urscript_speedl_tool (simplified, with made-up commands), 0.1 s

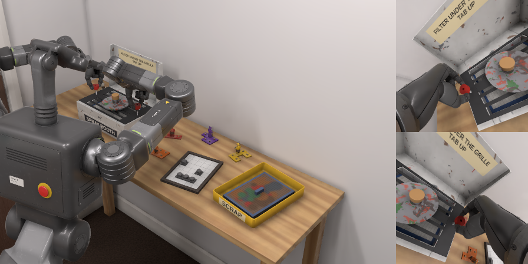R -230 955 1688, 0 100 0, 66 0 75, 11, tips 16 28 124, 15 64 126, 7 45 62, -10 43 56, -22 42 51. L -417 956 1853, 0 100 0, -66 0 -75, 12, tips 15 -26 124, 16 -62 126, 7 -45 63, -10 -43 56, -22 -42 51. Base. Camera 1087, 0 54 84, 100 -1 0

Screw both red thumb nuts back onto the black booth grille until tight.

right: speedl(in_tool([0.005, -0.004, 0.016, 0.00, 0.00, 0.00]), a=5)
right: rq_move(255)
right: set_thumb([0.000, 0.000, 0.000])
right: set_index([0.000, 0.000, 0.000])
right: set_middle([0.000, 0.000, 0.000])
right: set_ring([0.000, 0.000, 0.000])
right: set_little([0.000, 0.000, 0.000])
left: speedl(in_tool([0.002, 0.001, 0.013, 0.00, 0.00, 0.00]), a=5)
left: rq_move(255)
left: set_thumb([0.000, 0.000, 0.000])
left: set_index([0.000, 0.000, 0.000])
left: set_middle([0.000, 0.000, 0.000])
left: set_ring([0.000, 0.000, 0.000])
left: set_little([0.000, 0.000, 0.000])
set_base([0.000, 0.000, 0.00])
